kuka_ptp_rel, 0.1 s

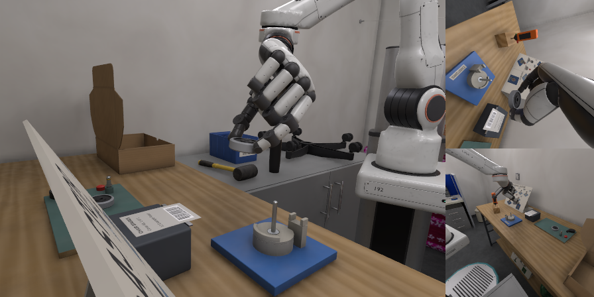R joints 40 5 117 -101 -56 37, 590 -249 212, 56 -35 -75, 49 87 -4, 33, tips 21 28 176, 22 102 178, 9 64 90, -14 60 80, -31 59 72. Torso joints 521. Base. Camera 1014 -46 291, -84 -51 -21, -52 85 3

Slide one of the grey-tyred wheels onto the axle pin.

PTP_REL {A1 -0.47, A2 0.75, A3 1.47, A4 0.82, A5 -0.32, A6 -1.33}
GRIP(18.2)
